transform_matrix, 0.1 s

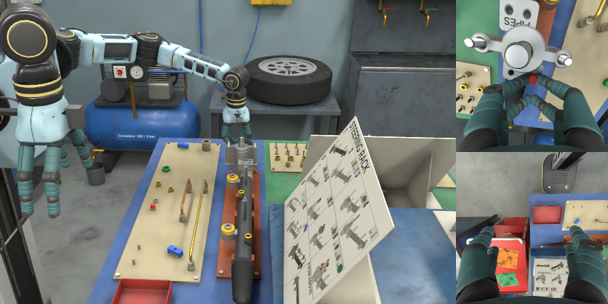R 308 -361 411, 0 0 -100, 0 100 0, 112, tips 19 -66 131, 19 66 131, -19 66 131, -19 -66 131. L 542 367 111, 0 0 -100, -98 -18 0, 8, tips 19 14 130, 19 -11 131, -19 -7 128, -19 4 128. Base. Camera 594 -893 757, -5 88 -47, 100 6 0
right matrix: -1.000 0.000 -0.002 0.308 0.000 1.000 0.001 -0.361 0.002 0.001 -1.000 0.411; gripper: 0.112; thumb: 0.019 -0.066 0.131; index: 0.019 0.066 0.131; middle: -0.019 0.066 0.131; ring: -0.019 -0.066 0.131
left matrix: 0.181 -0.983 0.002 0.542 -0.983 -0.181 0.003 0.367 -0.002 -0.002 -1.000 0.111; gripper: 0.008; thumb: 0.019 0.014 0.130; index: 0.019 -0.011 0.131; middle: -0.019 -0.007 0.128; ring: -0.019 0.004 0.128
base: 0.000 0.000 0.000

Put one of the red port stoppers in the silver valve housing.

right matrix: -1.000 0.000 -0.001 0.308 0.000 1.000 0.001 -0.361 0.001 0.001 -1.000 0.411
left matrix: 0.181 -0.983 0.002 0.541 -0.983 -0.181 0.003 0.367 -0.002 -0.002 -1.000 0.114; gripper: 0.000; index: 0.019 -0.010 0.130
